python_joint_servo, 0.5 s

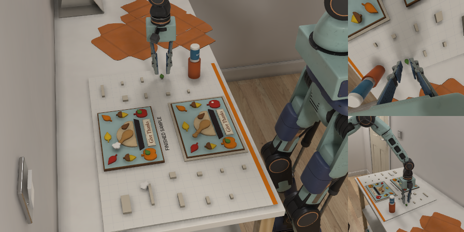R joints 34 53 6 92 -8 35 -106, 493 -268 56, 0 0 -100, 99 -14 0, 27. Torso joints 439. Base. Camera 711 1060 1018, -14 -74 -66, -98 20 -1
arm.servo_j([0.597, 0.926, 0.102, 1.610, -0.146, 0.616, -1.845])
arm.gripper.move(0.027)
torso.move(0.439)
base.move(0.000, 0.000, 0.000)

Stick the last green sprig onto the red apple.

arm.servo_j([0.591, 0.973, 0.092, 1.592, -0.142, 0.588, -1.818])
